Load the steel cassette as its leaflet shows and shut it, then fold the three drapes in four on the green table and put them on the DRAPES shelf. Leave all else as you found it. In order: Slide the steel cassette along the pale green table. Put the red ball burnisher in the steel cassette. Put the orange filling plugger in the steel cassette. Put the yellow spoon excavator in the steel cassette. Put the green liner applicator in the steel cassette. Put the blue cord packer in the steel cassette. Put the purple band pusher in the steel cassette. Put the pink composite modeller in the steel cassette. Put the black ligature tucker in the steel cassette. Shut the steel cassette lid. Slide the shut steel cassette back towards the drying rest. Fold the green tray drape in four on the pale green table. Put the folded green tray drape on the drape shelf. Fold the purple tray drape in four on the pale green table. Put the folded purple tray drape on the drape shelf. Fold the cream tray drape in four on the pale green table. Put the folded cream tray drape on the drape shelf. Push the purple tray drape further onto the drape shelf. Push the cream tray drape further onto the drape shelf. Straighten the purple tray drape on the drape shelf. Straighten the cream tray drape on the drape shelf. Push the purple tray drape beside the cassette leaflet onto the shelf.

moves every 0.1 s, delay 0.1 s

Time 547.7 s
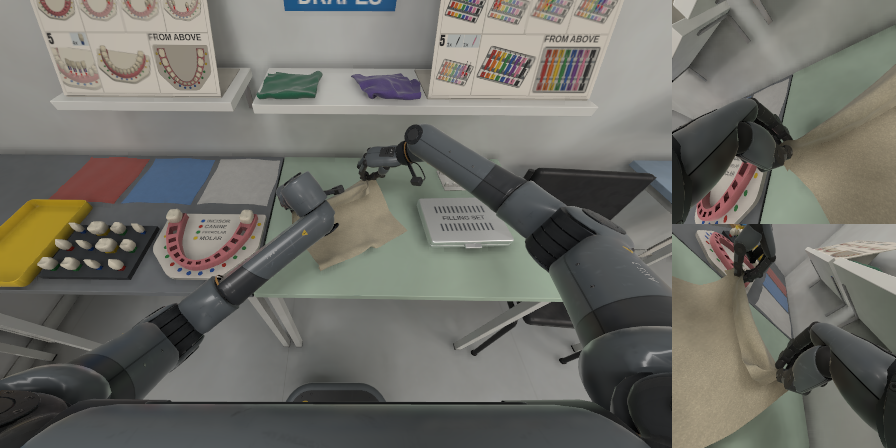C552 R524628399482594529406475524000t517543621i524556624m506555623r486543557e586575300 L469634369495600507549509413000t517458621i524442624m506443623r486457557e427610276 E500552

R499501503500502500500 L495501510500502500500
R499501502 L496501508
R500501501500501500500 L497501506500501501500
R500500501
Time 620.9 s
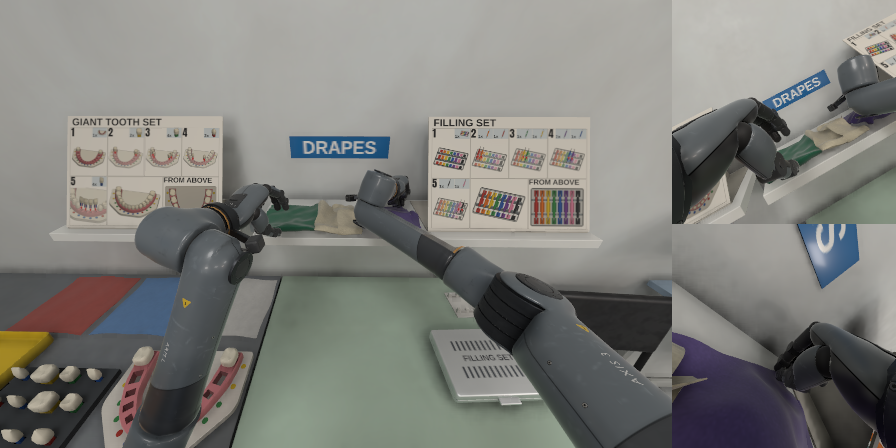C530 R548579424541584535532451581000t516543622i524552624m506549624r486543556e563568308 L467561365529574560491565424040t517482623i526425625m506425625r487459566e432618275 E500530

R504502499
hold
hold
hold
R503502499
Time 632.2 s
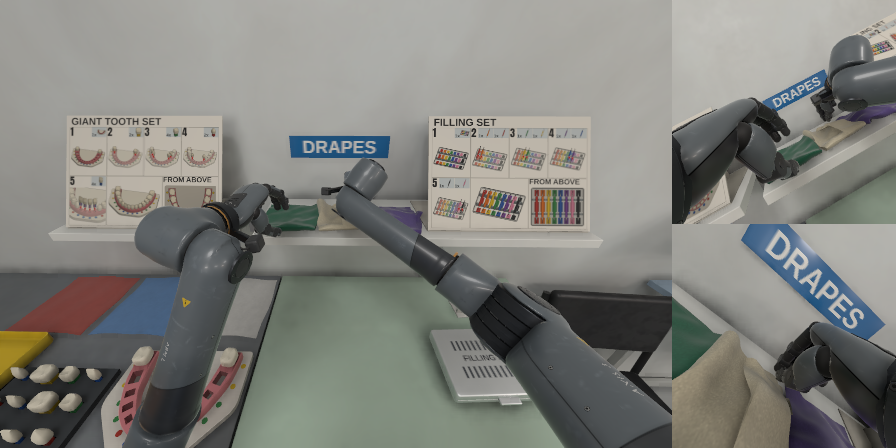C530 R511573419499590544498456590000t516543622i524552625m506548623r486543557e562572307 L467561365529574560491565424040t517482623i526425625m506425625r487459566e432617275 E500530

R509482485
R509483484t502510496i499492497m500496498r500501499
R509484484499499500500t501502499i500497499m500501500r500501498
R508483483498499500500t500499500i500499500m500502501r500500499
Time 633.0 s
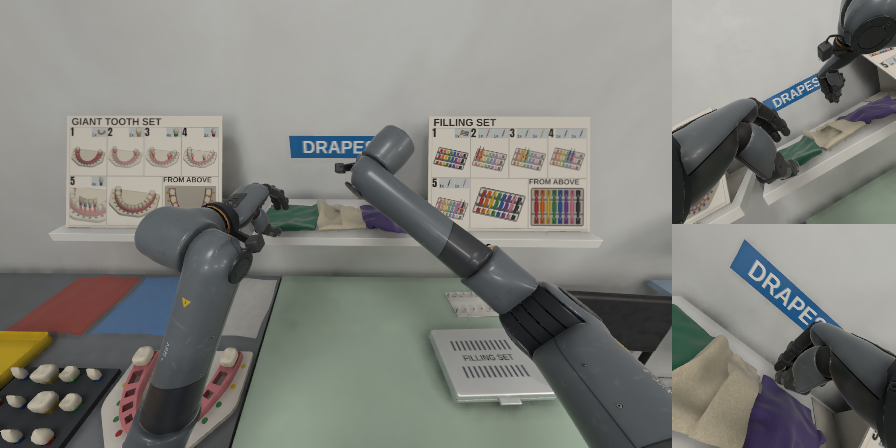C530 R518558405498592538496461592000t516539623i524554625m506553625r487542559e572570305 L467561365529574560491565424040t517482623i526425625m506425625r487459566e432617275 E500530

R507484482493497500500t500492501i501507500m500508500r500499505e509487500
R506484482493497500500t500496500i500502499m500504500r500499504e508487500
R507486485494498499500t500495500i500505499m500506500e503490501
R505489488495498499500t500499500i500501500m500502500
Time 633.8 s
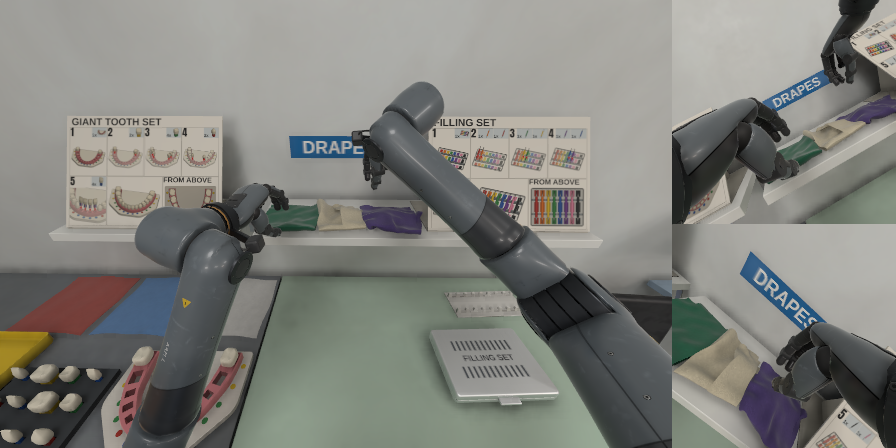C530 R522549392497597524489476596019t516529623i525565624m506565624r487540567e576564305 L467561365529574560491565424040t517482623i526425625m506425625r487459566e432618275 E500530

hold
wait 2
R499501497501500501500t500498500i500501500m500502500 L502501501i500499500
R499502494502500501500t500497500i500503500m500503500 L504501501t500502500i500498500m500498500
R499504491504499502500t501496500i500504500m500504500 L507502502501500499500i500498500
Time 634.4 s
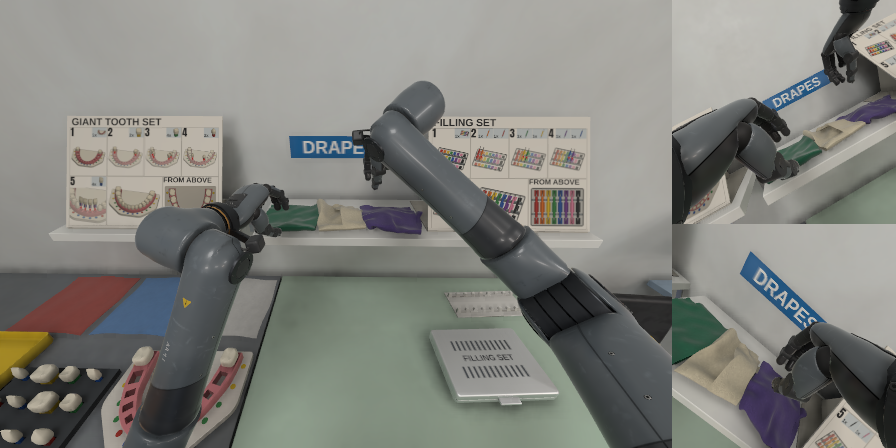C530 R522549392496597525489475596020t516528623i525565624m506565624r487540567e576564305 L468562365529574560491565424040t517482623i526425625m506425625r487459566e432618275 E500530

R498505488506499503500 L509503503t500502500i500498500m500498500
R498507485507499503500t500494500i501506500m500506500 L511504504501501499500t500503500i500497500m500497500e497501499
R498508483508498503500t500497500i500503500m500503500 L513504505501501499500m500498500e497501499
R497509482509498504500t500493500i501507500m500507500 L513505505502500499500t500504500i500496500m500496500e501501498
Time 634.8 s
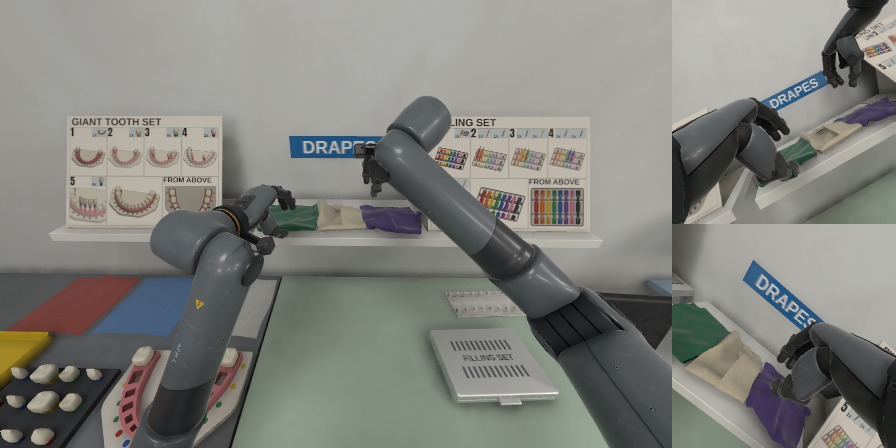C530 R521551387493594533489467594029t517524623i526570624m506570624r487540567e581571302 L471563367530573561492566425045t516484623i526423625m506422625r487459566e432618275 E500530

R497509482509498504500t500497500i500502500m500502500 L514505505502500498500t500502500i500498500m500498500e499501498
R497511483509498504500t500493500i501507500m500507500 L514506505t500504500i500496500m500496500e499501499
R496513485509498504500t500498500i500502500m500502500 L513506505501501499500t500502500i500498500m500498500
R496516488508498504500t500493500i501507500m500507500 L513505505501501498500t500505500i500496500m500496500
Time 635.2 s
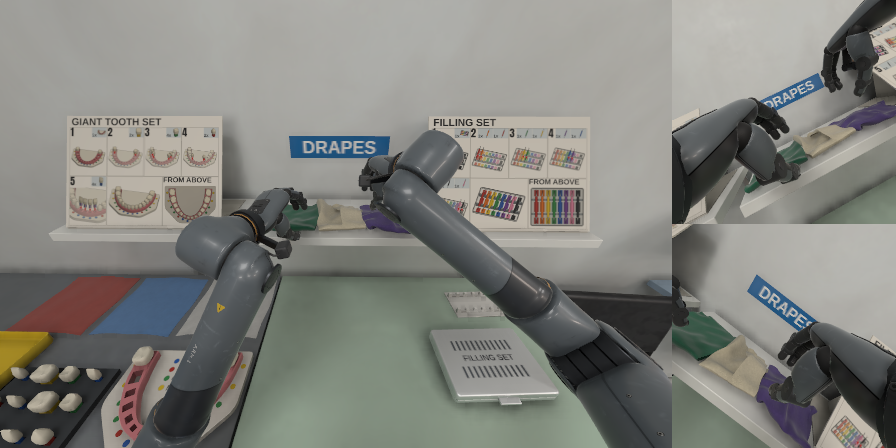C530 R520555380487588546489453588041t517518623i526575625m506575624r487540567e587581296 L477565369531572562493567426052t516487623i527419625m506419625r487459566e432618274 E500530

R496517490508498504500t500498500i500502500m500502500 L513506506t500502500i500498500m500498500e500500500
R496518493508498504500t500493500i501507500m500507500 L513508506502500499500t500505500i500495500m500495500e498500499
R495519495508498504500t500498500i500501500m500501500 L511508506t500502500i500498500m500498500e501501498
R495520496507499503500t500493500i501506500m500506500 L511509506501501499500t501504500i500496500m500496500e499500500
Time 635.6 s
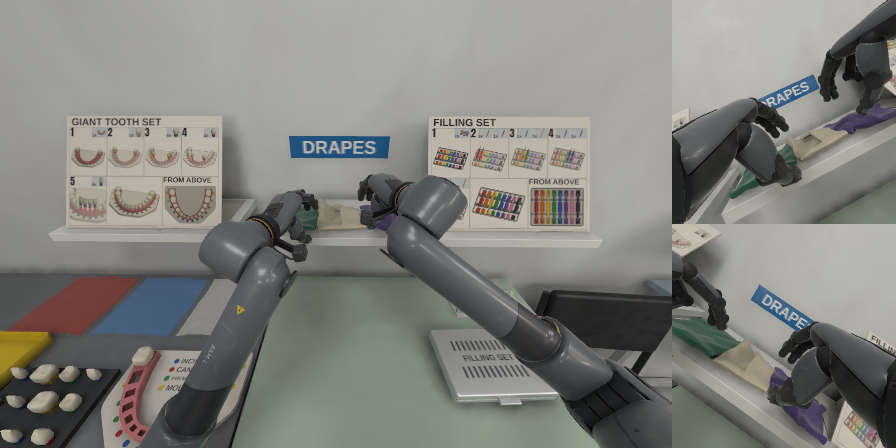C530 R518561376480580556490441580051t517513623i527581625m506581625r487540567e590592288 L483568372533570564494569428060t516491623i527415625m506415625r487459566e433618274 E500530

R496520497506499503500t500498500i500501500m500501500 L510509507i500498500m500498500e498500500
R496520499506498503500t500493500i501507500m500507500 L509511507t500504500i500497500m500497500
R496519502505499502500t500498500i500501500m500502500 L509511507
R498519504504499501500t500493500i501506500m500507500 L508511507t500503500i500497500m500497500
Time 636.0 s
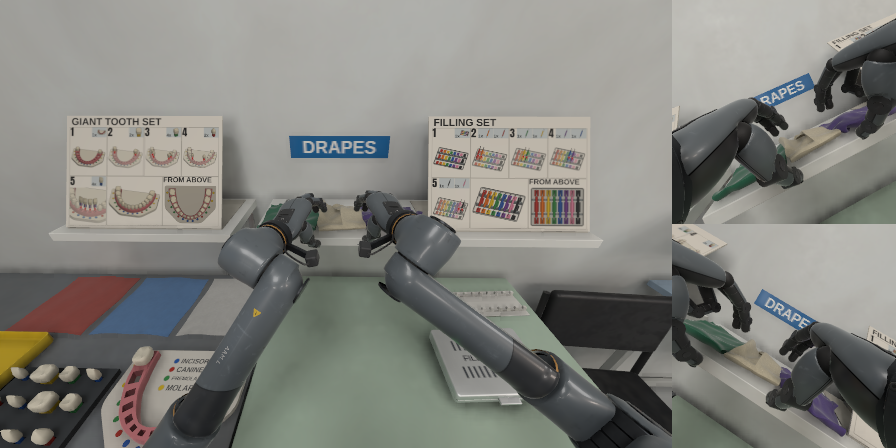C530 R516570375475573563491433574061t517508623i527586625m506585625r487540567e591600281 L488572375534569564493569428067t517495623i527412625m506411625r487459566e433619274 E500530

R498518506503499501500t500498500i500501500m500502500 L507511507e498500500
R498515507t500493500i501507500m500507500 L506510506t500502500i500498500m500498500e496499500
R499511507t500498500i500502500m500502500 L505509505i500498500m500498500e499500500
R499508505t500493500i501507500m500506500 L504506503m500499500
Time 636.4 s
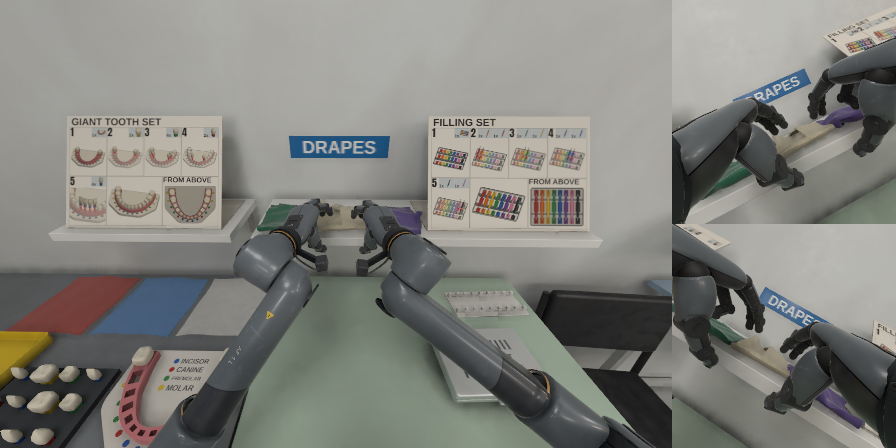C530 R515577378474570566491430571072t516503623i528590625m506591625r487540567e589605277 L491577378534569564493570428072t517498624i528409625m506409625r487459566e433619274 E500530

R500506503t500493500i501507500m500507500 L503504502
R500502502
hold
R500500500 L500500500
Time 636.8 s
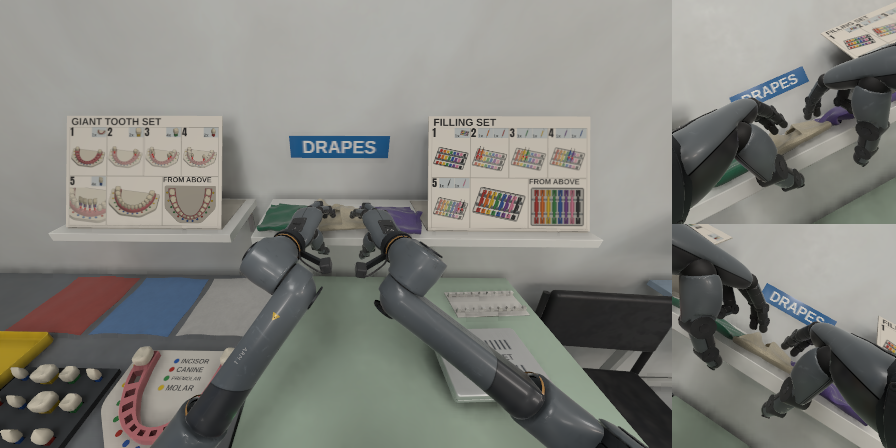C530 R515580380474570566491430571088t516494623i528599625m506599625r487540567e589606277 L492579379534569564493570428075t517499624i528408625m506408625r487459566e434619273 E500530

hold
L500500500
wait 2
R500500501 L500501501
R500501502 L500502502
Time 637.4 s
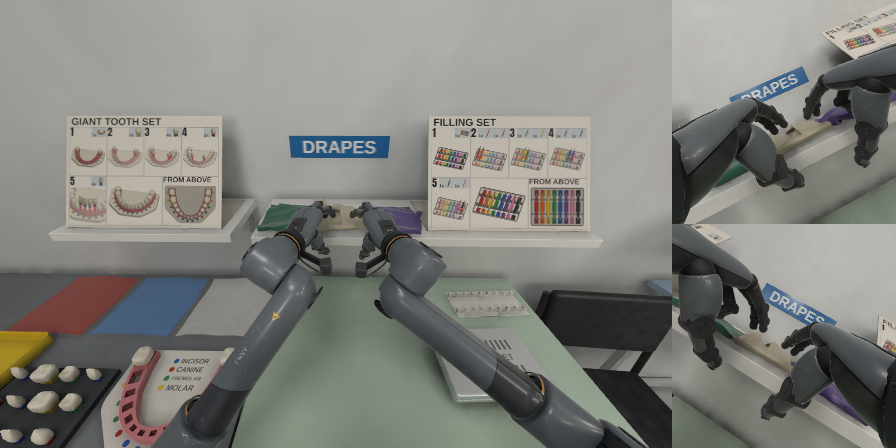C530 R515580380474570566491430571090t516493623i528600625m506600625r487540567e589606277 L492579379534569564493570428075t517499624i528408625m506408625r487459566e434619273 E500530

R500503504 L500503503
R500504505500500501500 L500504504
R500505506 L500505506500500499500
R500506506501500500500e499500501 L501506506
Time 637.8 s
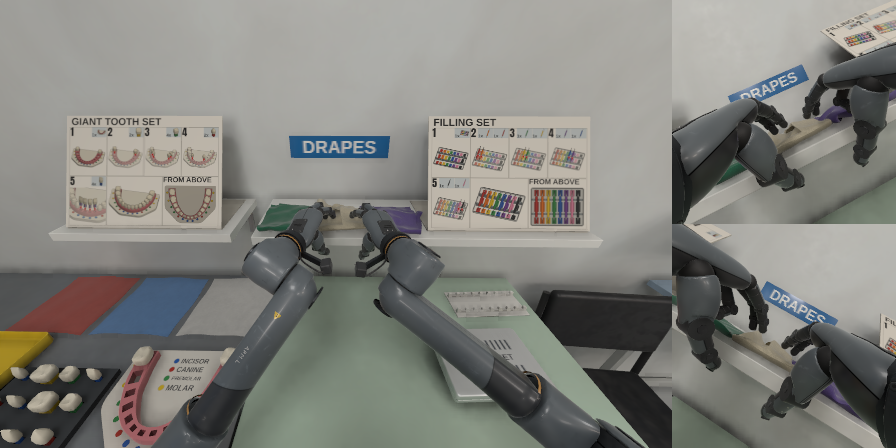C530 R515581382473570566492430571090t516493623i528600625m506600625r487540567e588606277 L492581381534569564494570428075t517499624i528408625m506408625r487459566e434619273 E500530

R500507506e499500500 L501508506e497499500
R500507505e498502499 L501509504e494499500
R499507503e498503499 L500507502e496500499
R499507501e498503498 L499507501
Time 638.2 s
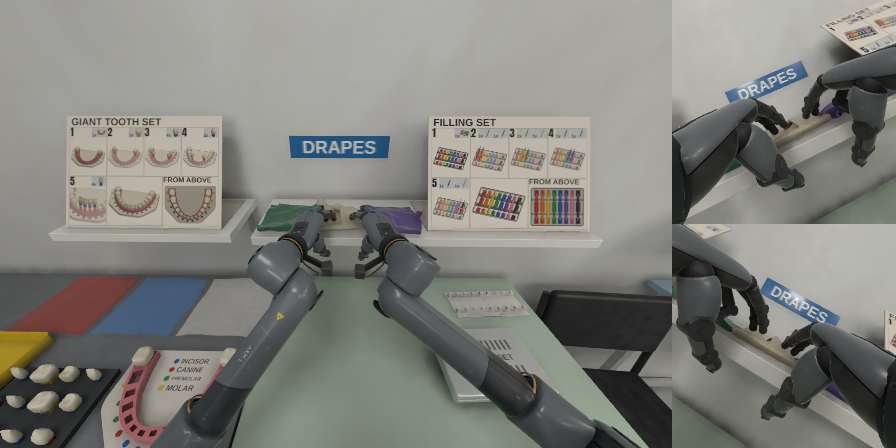C530 R515584384474570567491429570090t516493623i528600625m506600625r487540567e587606277 L492584383535569564494570429075t517499624i528408625m506408625r487459566e433619273 E500530

R500505501e499502498 L500505501
R500503500e499501499 L500503500
R500502500e500501499
Re500501499 L500500500
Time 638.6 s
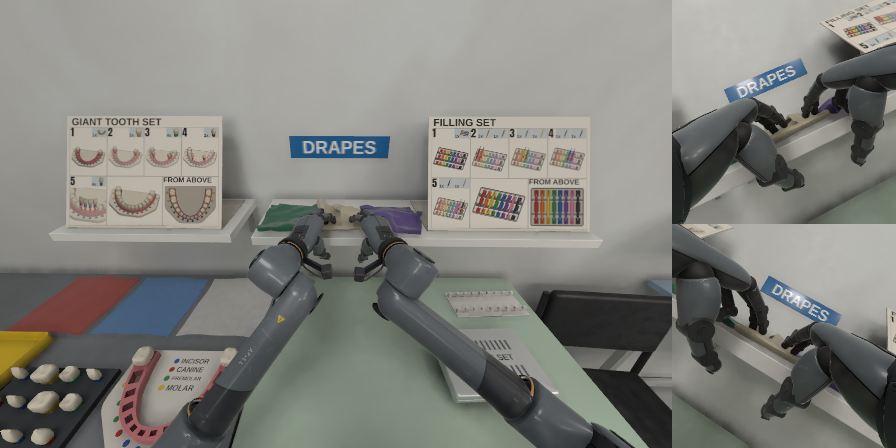C530 R515586385474570567491429570090t516493623i528600625m506600625r487540567e587607276 L492586383535569564494570428075t517499624i528408625m506408625r487459566e433619273 E500530

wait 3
L500501500
R500502500
L500502500
Rr500499500
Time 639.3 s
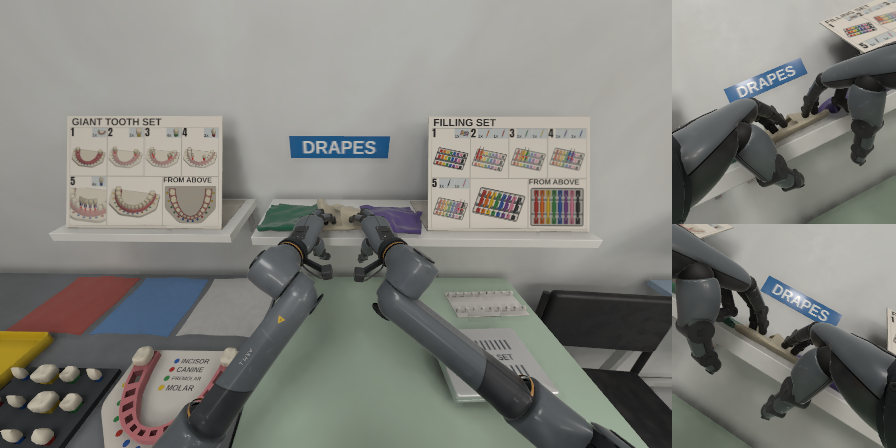C530 R515586385474570567491429570090t516493623i528600625m506600625r487541567e587607276 L492586383535569564494570429075t517499624i528408625m506408625r487459566e433619272 E500530

L501502500
hold
hold
L500501500
hold
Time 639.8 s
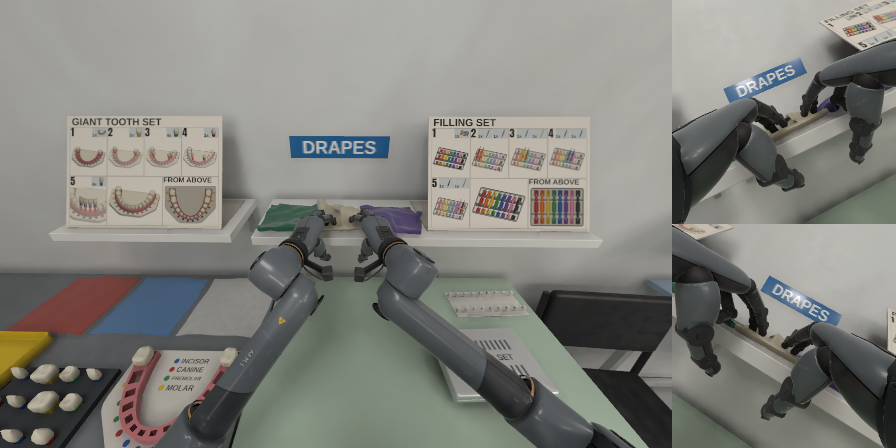C530 R515586385474570567491429570090t516493623i528600625m506600625r487540567e587607276 L493587383535569564494570429075t517499624i528408625m506408625r487459566e433620272 E500530

hold
hold
R500502500499500501500
R500500500495501502500 L500499500497500500500
R500497499490501502500 L500498500494500501500
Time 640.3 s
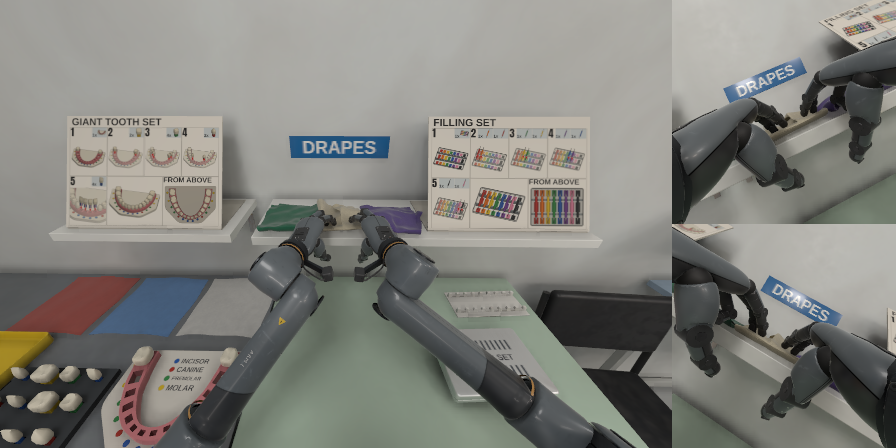C530 R515586385474570566491430571090t516493623i528600625m506600625r487540567e587607276 L493587383535569564494570429075t517499624i528408625m506408625r487459566e433620272 E500530

R500496499489500501500 L499497500493500501500
R501495499489500501500 L499496499492500501500
R501496499488500501500 L500497499492500501500
R500495498489500500500r500501500 L500496499493500501500
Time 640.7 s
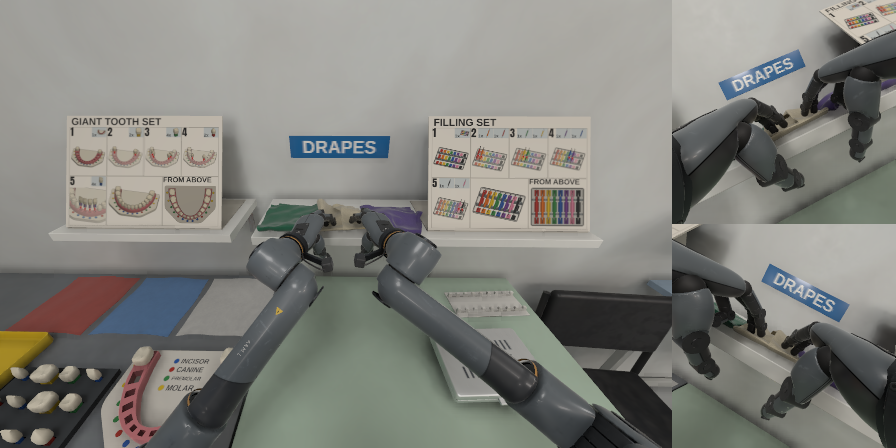C530 R515585384472579555493441581090t516493623i528600625m506600625r487540567e588602281 L492586383534575556494562422075t517499624i528407625m506408625r487459566e433617276 E500530

R500497499494500500500
R500499500498500500500 L500499499498500500500
hold
hold
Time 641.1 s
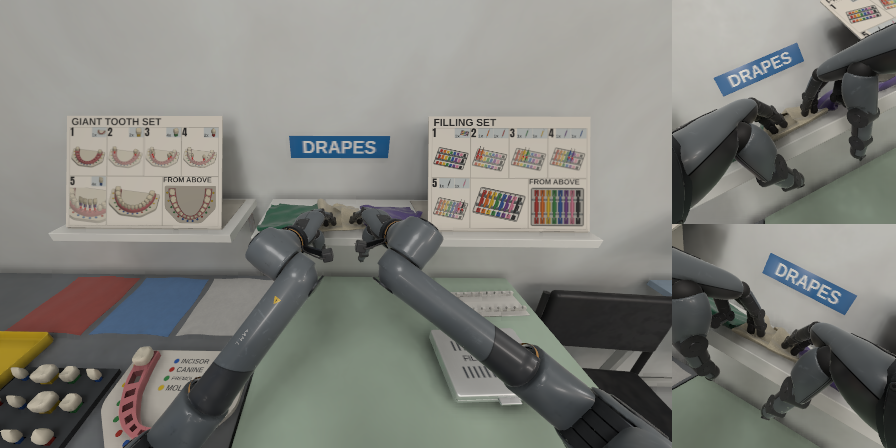C530 R514584383471584546493450586090t516493623i528600625m506600625r487541567e588599284 L492586382534579551493556418075t517499624i528407625m506408625r487459566e433615278 E500530

L500500500
hold
R500501500 L500501500
R500502499
R499502499 L500501500
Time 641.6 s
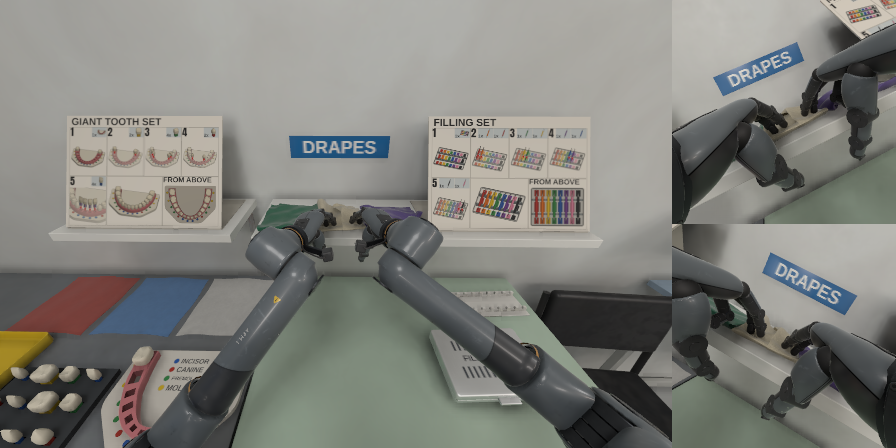C530 R515585383472584546493450586090t516493623i528600625m506600625r487541567e588599284 L492586382534579551493556417075t517499624i528407625m506408625r487459566e433615278 E500530

L501501500
R500502500 L501502500
R500502500
R499502500 L500501500
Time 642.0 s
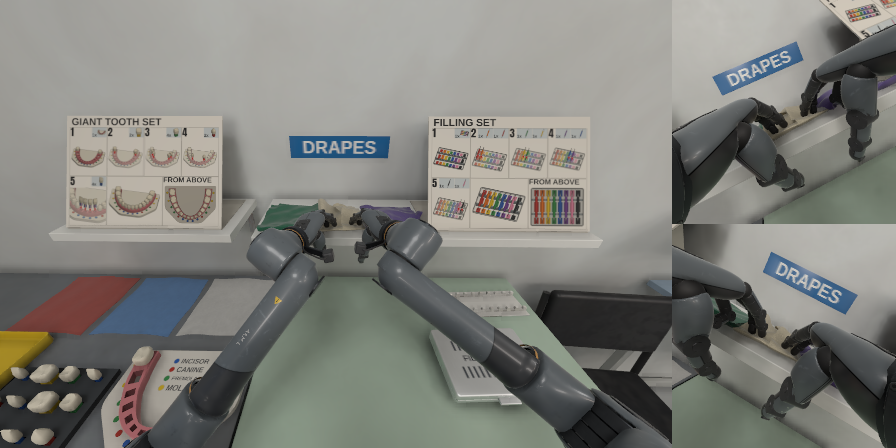C530 R514585383472584547493450586090t516493623i528600625m506601625r487541567e588600283 L493586382534579551493556417075t517499624i528407625m506408625r487459566e433615278 E500530

R499503500m500499500 L500501500
L500502500
hold
Rm500498500
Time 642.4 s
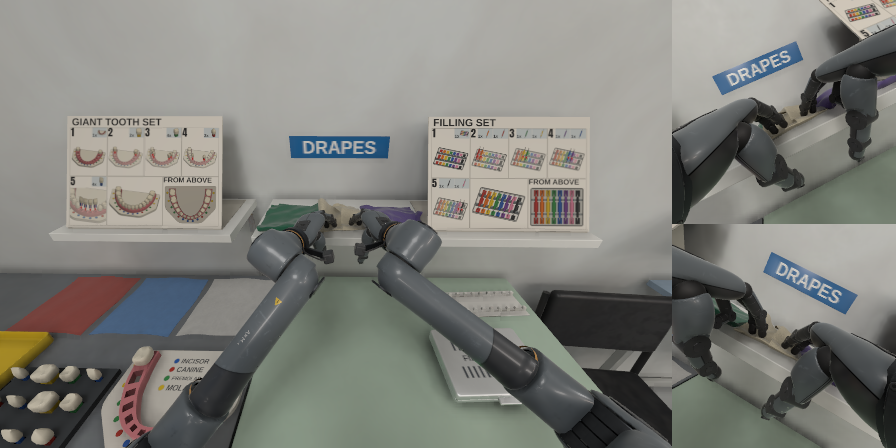C530 R514586383472584547493449586091t516493623i528600625m506602624r487541567e588600283 L493587382534579551493556418075t517499624i528407625m506407625r487459566e433616278 E500530

Rm500497500
Rm500497501
hold
Rm500496501
L500501500
L500502500
R499502499500500500500 L500502499501500500500
R499503497501500500500m500496501 L500502498
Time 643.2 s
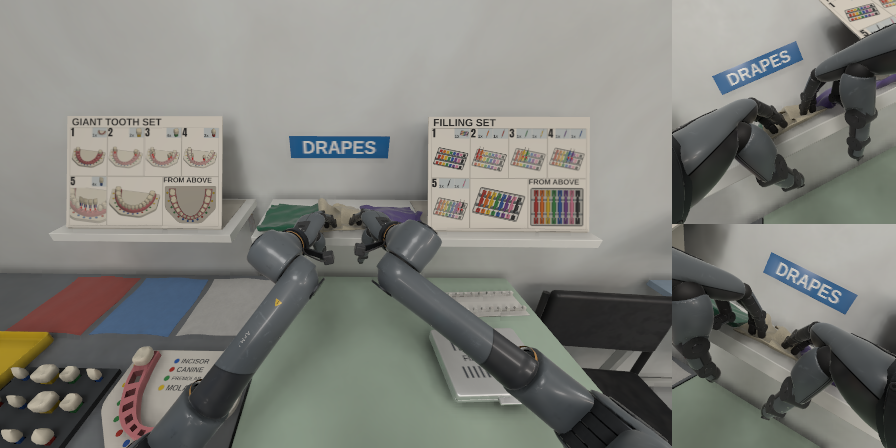C530 R514586383472584547493449586090t516493623i528600625m506601624r487541567e588600283 L493587382534579551493556418075t517499624i528407625m506406624r487459566e433616278 E500530

R499503495502500500500 L500502497502500500500m500502500
R499503493503500500500m500495501 L500501495503500500500
R499503492504500499500 L500501494503500500500m500503500
R499503492504500499500 L500502494503501500500m500503500
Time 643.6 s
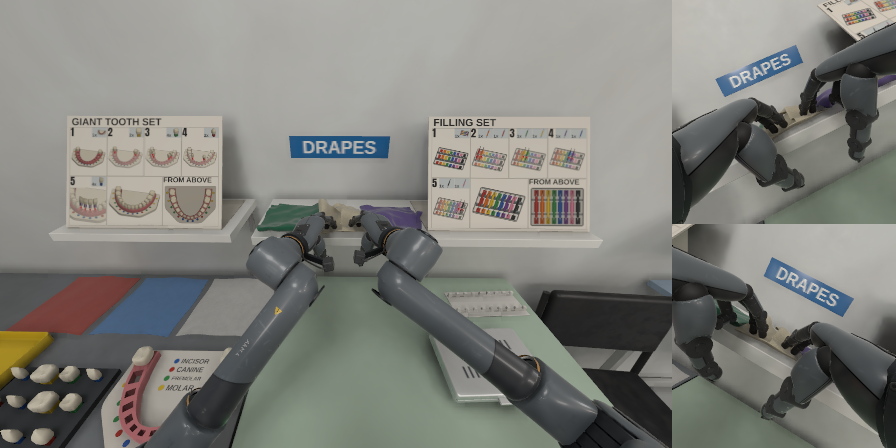C530 R514586381472581551493445583090t516493623i528600625m506601625r487541567e588602281 L493587380533577554493560420075t517499623i528407625m506406624r487459566e433617276 E500530

R499503491505499500500m500495500 L499502494503501499500m500503500
R500503491505499500500 L499502493503500499500
R500503491505500500500 L500501493503500500500
R499503491505500499500 L500502494504500500500m500503501
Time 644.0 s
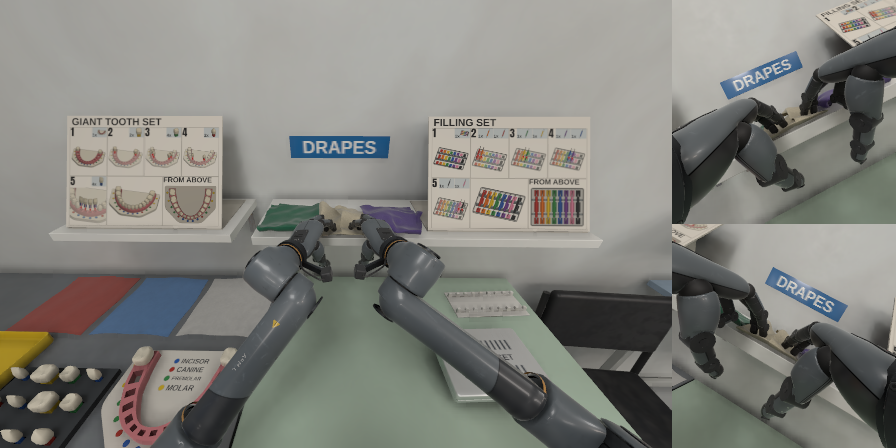C530 R514587377473577557492439579089t516493623i528600625m506599625r487541567e589605277 L492588377534574558493564423075t517499623i528407625m506407624r487459566e432620272 E500530

R499503491505500499500m500498500 L500502494504500500500
R499503491504500500500 L500502494503500499500
R499503492504500500500 L500501494503500499500
R499503494504500500500m500499500 L500502495503500500500m500503500
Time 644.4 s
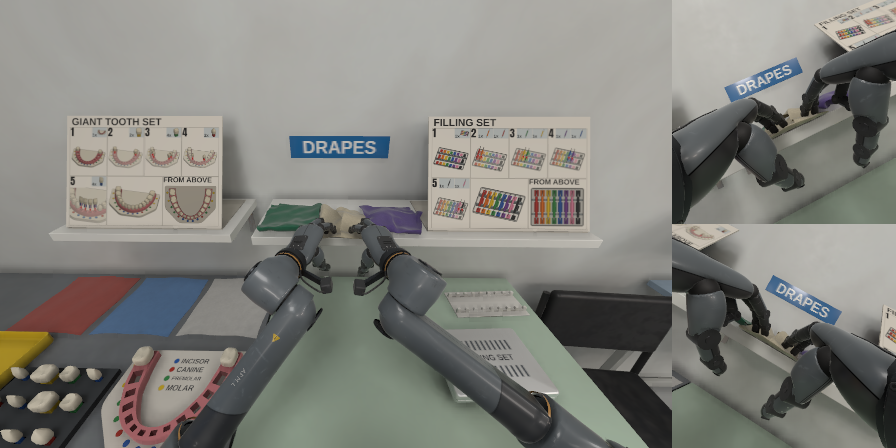C530 R514588374473573563492433574089t516493623i528600625m506599625r487541567e590609272 L492588375535570562493568427075t517499623i528407625m506407625r487459566e432622267 E500530

R500503495503500500500 L500502496
R500502496502500500500 L500501497501500500500m500503499
hold
R500501500
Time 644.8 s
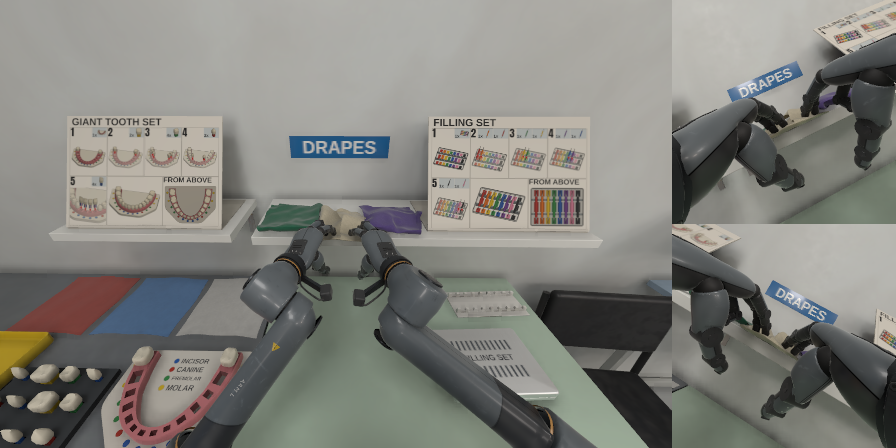C530 R514588372474570566492430571090t516493623i528600625m506600624r487541567e589611269 L492589373535569564493570429075t517499623i528407625m506408625r487459566e432623265 E500530

Rm500498501
Lm500502500
Rt501503500i500497500m500497500
R500500501500499499500t501506501m500497500 L501501500m500501500
R500500502t500503500m500498500 L501501499499499499500
R500499503t500501500
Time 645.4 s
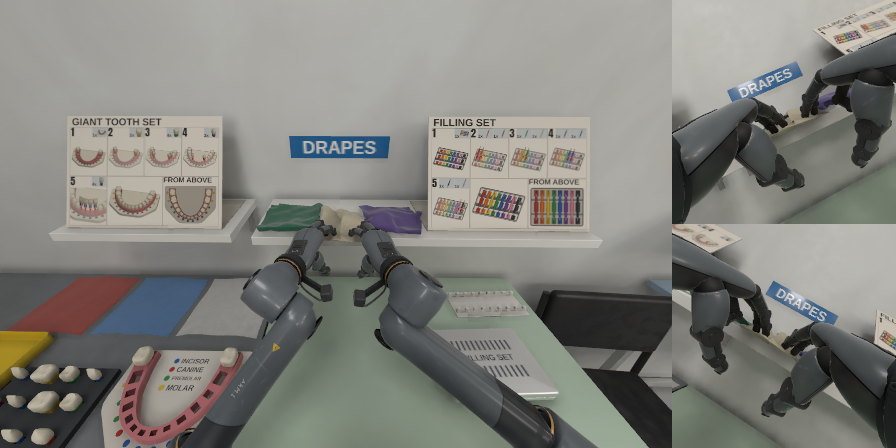C530 R514588372474570566491430571085t517497624i528598625m506599624r487541567e590611269 L493589373535569564493570429075t517499623i528407625m506408624r487459566e432623265 E500530

R500498503500500500500t500505501i500496501m500496501r500500499
R499498503t500502500i500497500m500497500r500499500
R499498502t500503500i500495500m500495500 L500500501t500497500i500502500m500504501
R500498502m500496500r500500501 L500499502i500501500m500502500
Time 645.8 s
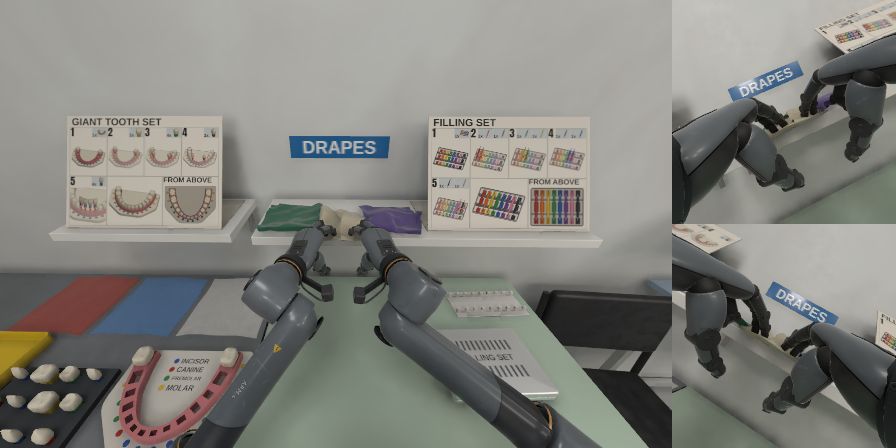C530 R513587373474570566491430571078t517500624i528595625m506596625r487540566e589611270 L493589373535569564494570428075t517499623i528407625m506407624r487459566e433624264 E500530

R500498502t500502500i500495500m500495500 L500498502t500492500i500503500m500504500r500500498
R500498503t500503500i500495500m500495500 L501498502t500496500i500504500m500505500r500501500
R499498503t500506500i500495500m500495500 L500498503t500495500m500505500
R500498502t500503500i500495500m500495500 L500498503i500504500m500505500r500500501
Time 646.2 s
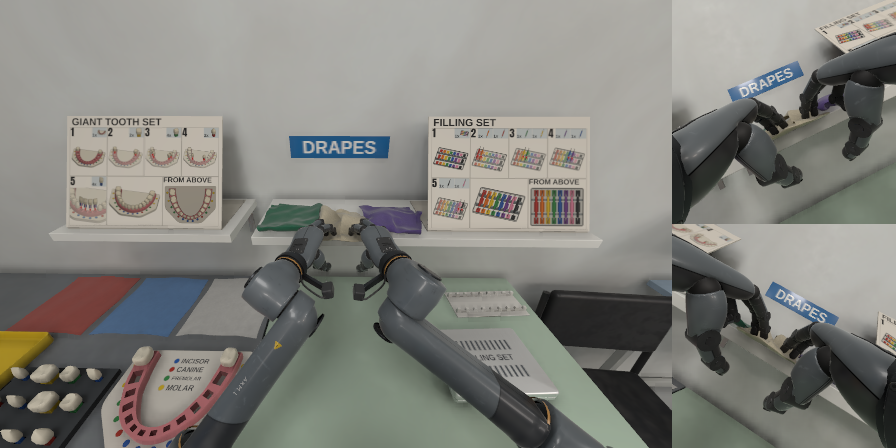C530 R513586374474570566491430571070t517503624i527589625m506590625r487540567e589610271 L493588374535569564494569428065t517493624i527411625m506412624r487460566e433623265 E500530

R500498501t500505500i500495500m500495500 L500498502t500496500i500504500m500505500
R500498502t500503500i500495500m500495500 L500498502i500504500m500505500
R500498502t500506500i500495500m500495500 L500498502t500496500i500504500m500505500
R499498502t500503500i500495500m500495500 L500498502t500496500i500504500m500505500
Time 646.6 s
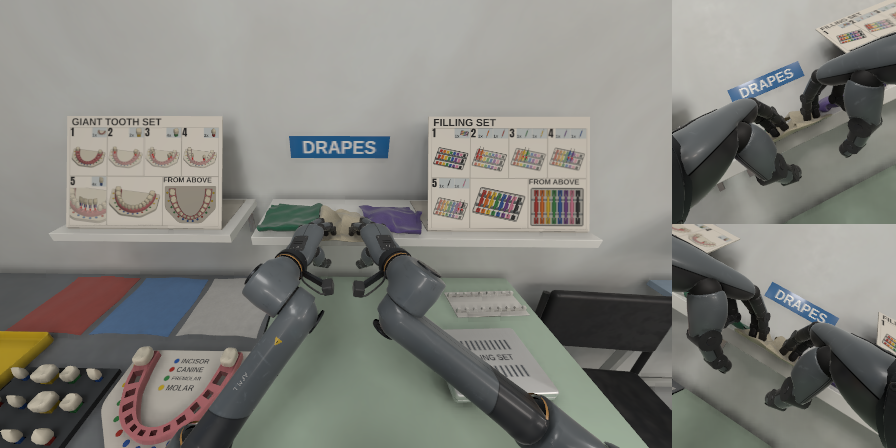C530 R513586375474570566491430571060t517508624i527584625m506585625r487540567e589610272 L493587375535569564494569428056t517489623i527416625m506417624r487460566e433623266 E500530

R499498502t500505500i500495500m500495500 L500498502t500496500i500504500m500505500
R500498502t500503500i500495500m500495500 L501498502t500496500i500505500m500505500
R500498502t499506500i500495500m500495500 L501499502t500496500i500505500m500505500
R500498502t499503500i500495500m500495500 L500499502t500496500i500505500m500505500
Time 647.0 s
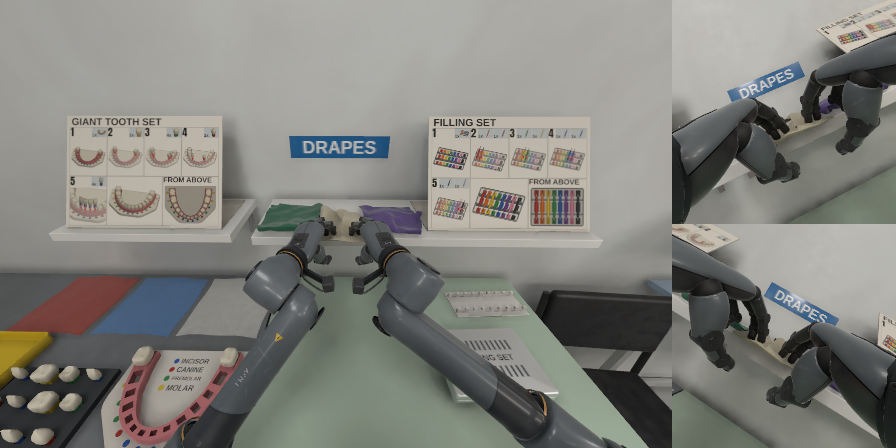C530 R513585376474570566491430571050t517513624i526578625m506580625r487540567e589609273 L493586376535569564494569428047t517484624i526421625m506422625r487460566e433622268 E500530

R499498502t500506500i500495500m500494500 L500498502t500497500i499505500m500505500
R500498502i500495500m500494500 L500498502t500496500i499506500m500505500
R500499502t500504500i500495500m500494500 L500498502i499506500m500505500
R500498502t500505500i500495500m500494500 L500498502t500496500i500505500m500505500
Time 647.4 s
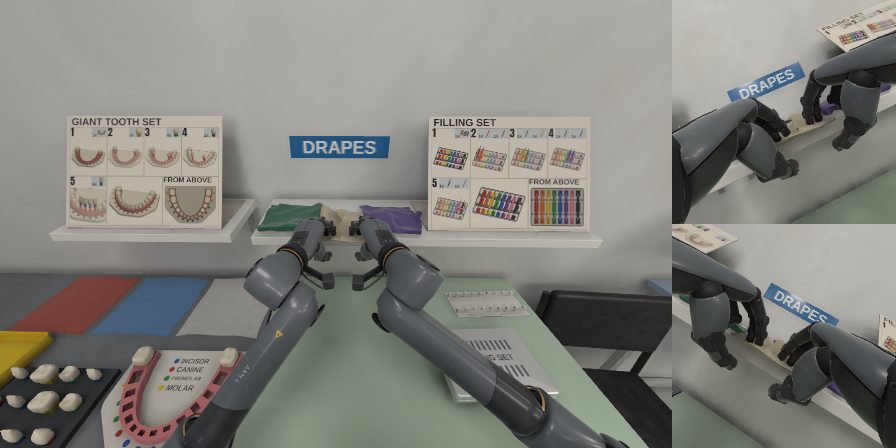C530 R513584376474570566491430571039t517518624i526573625m506574625r487540567e588608274 L493585376535569564494569428037t517480624i526428625m506426625r487460566e433622269 E500530

R500498502t500505500i499495500m500494500 L500497502t500496500i499506500m500505500
R500498502t500506500i500495500m500493500 L500497502t500496500m500506500
R500497502t500506500i499494500m500493499 L500497502t500496500i500505500m500506500
R500497502t500506500m500493499 L500497502t500496500m500506500
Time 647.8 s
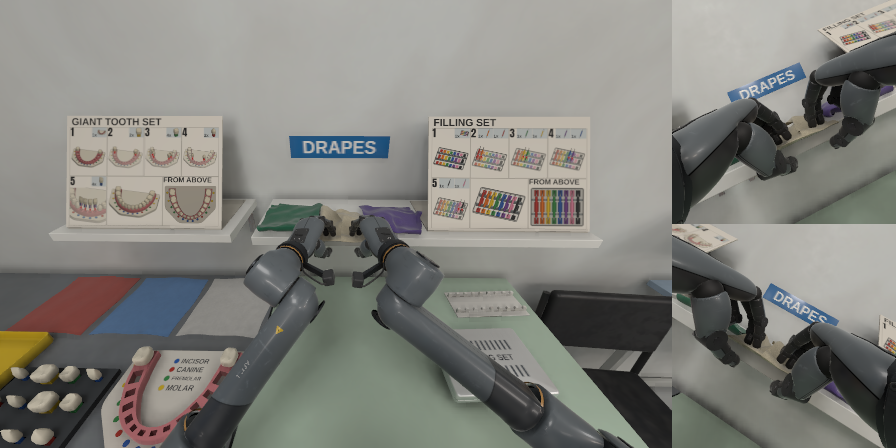C530 R513583377474570566491430571027t517524624i525567625m506569626r487540567e588608275 L493584377535569564494569428026t517476624i525434625m506432625r487460566e434621270 E500530

R499497501t500506500i499494500m500493499 L501497502t500496500i500505500m500506500
R499497501t500506500 L501496502t500496500
R499497501t500504499i500497499m500497499r500500499 L500496501t500496500i500505500m500506500
R500497502t501510497i500494498m500495498r500500498 L500497501t500495500
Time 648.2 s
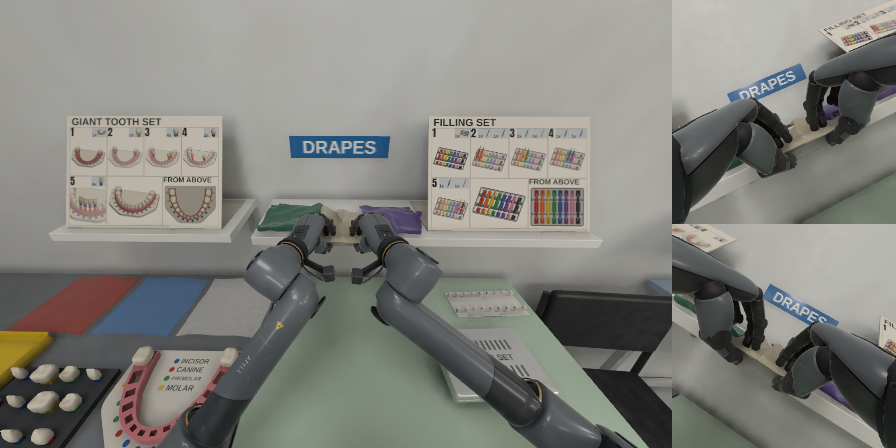C530 R513581378474570566491430571014t517531624i525561625m506562625r487540567e588607276 L493583378535569564494569428016t517472624i525439625m506439625r487460566e434620271 E500530

R500497502t500505500i499495500m500495500r500500499 L500497501t500495500i499506500m500506500
R500497501i500497500 L500496502t500495500i499507500m500506500
R500497501t499501501i500497501m500496501r500500501 L500497502t500495500i499507500m500506500
Rt500505500i500495500m500494500 Lt500495500i499508499m500506499
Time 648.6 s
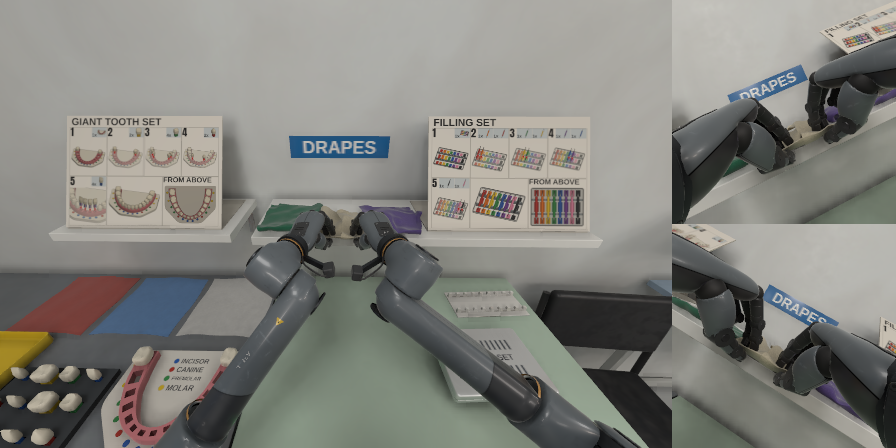C530 R513580379474570566491430571005t517536624i524557625m506558625r487540566e588607277 L493581379535569564494569428004t517466624i524445626m506445625r487460566e434619272 E500530

Rt500506500m500494500 Lt500494500m500507499
Rt500507499i499493499m500493499 L500500500t500495499
Rt500503499i499492499m500492499 Lt500490497i499506498m500506497
Rt501511497m500493497r500500499 Lt501483494i499510496m500509495r500500497
